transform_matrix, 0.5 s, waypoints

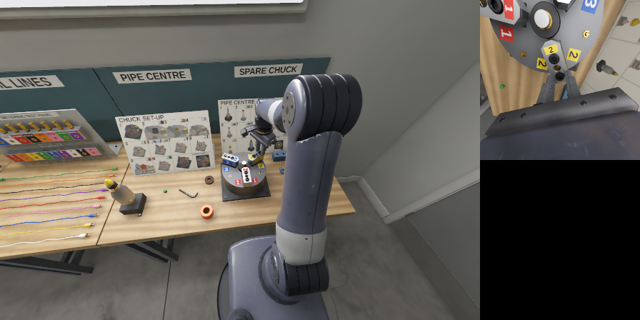R 521 7 151, 0 0 -100, 84 54 0, 24. Base. Head -5 50. Camera 18 147 699, 64 -6 -77, -9 -100 0
matrix: -0.539 0.843 -0.004 0.521 0.843 0.539 -0.003 0.007 0.000 -0.005 -1.000 0.151; gripper: 0.024
base: 0.000 0.000 0.000
head: -0.088 0.874

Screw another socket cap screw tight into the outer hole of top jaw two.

matrix: -0.608 0.794 -0.006 0.521 0.794 0.608 0.000 0.007 0.004 -0.004 -1.000 0.152; gripper: 0.000
